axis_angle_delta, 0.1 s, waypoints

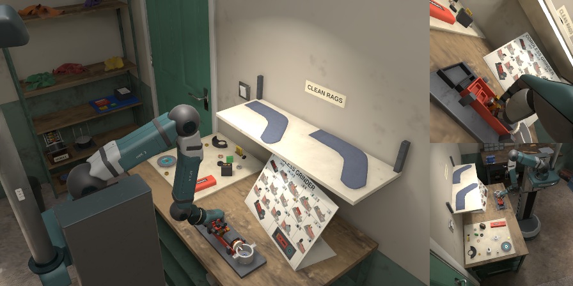R -14 -423 68, -18 -20 -96, 0 -98 21, 0, tips 14 37 124, 16 59 125, 7 45 63. Base. Camera -862 166 1139, 70 -47 -54, -57 -82 -2

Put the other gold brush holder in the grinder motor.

position: 0.1 0.2 0.2; rotation: -0.97 -0.13 -0.21 1.8; gripper: 0.1; thumb: 0.2 0.7 -0.2; index: 0.1 -0.9 -0.3; middle: 0.0 0.0 0.0
base: 0.0 0.0 -0.1
